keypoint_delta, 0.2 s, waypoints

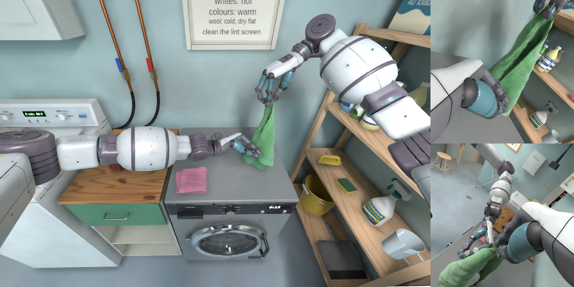R 201 282 582, -14 99 -4, -96 -15 -26, 0, tips 22 47 154, 31 65 156, 6 68 153. L 170 485 509, 86 44 -27, -30 1 -95, 0, tips 21 -51 153, 31 -64 155, 6 -61 154. Base. Head 0 40. Camera 1517, 0 64 76, 100 0 0

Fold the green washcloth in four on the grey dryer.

R500500500t501518494i498487495m500500500 Lt500500500i499499500m500497501
